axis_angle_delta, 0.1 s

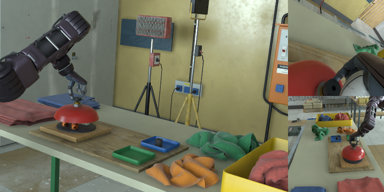R 539 -27 158, -1 0 -100, 77 -64 -1, 15, tips 12 20 104, 12 57 105, 6 38 53, -8 36 47, -18 35 43. Base. Camera -644 -1061 505, 84 51 -20, 53 -84 7

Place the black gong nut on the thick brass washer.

position: -0.1 0.1 0.0; rotation: -0.01 -0.02 -1.00 24.5; gripper: 0.1; thumb: 0.1 1.7 -0.5; index: 0.2 -1.6 -0.5; middle: 0.0 0.0 0.0; ring: 0.0 -0.1 0.1; little: 0.0 0.0 0.0
